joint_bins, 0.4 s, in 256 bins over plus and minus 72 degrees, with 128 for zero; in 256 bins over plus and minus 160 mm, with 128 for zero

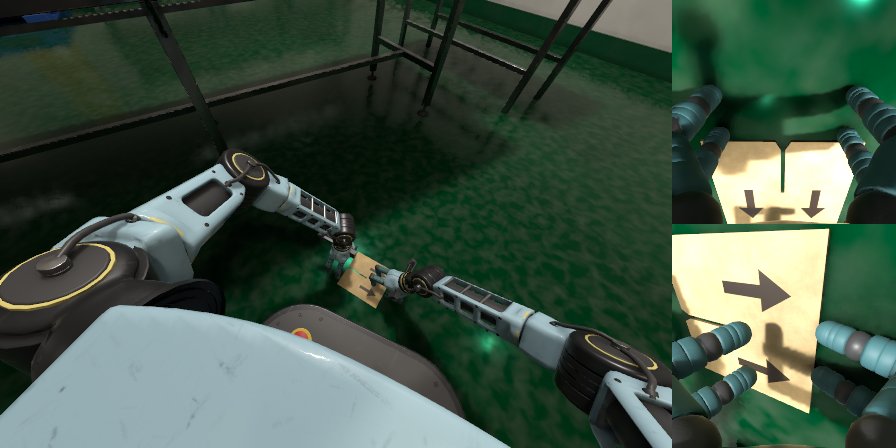R joints 50 22 -102 72 -107 31 -28, 410 1 9, 7 46 -89, -13 -88 -46, 39, tips 19 -28 112, 19 27 112, -19 28 112, -19 -28 112. L joints 70 24 -126 75 -101 44 54, 431 155 13, 0 0 -100, 99 -14 0, 90, tips 19 53 131, 19 -53 131, -19 -53 131, -19 53 131. Torso joints 72. Base. Head 25 56. Camera 116 30 760, 51 24 -83, 42 -91 0

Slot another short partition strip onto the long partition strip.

128 126 128 126 128 128 128 94 128 128 128 128 129 128 128 128 129 128 128 128 128 128 128 128 128 128 128 204 128 128 128 128 128 128 128 128 128 128 128 128 128 128 128 128 128 128
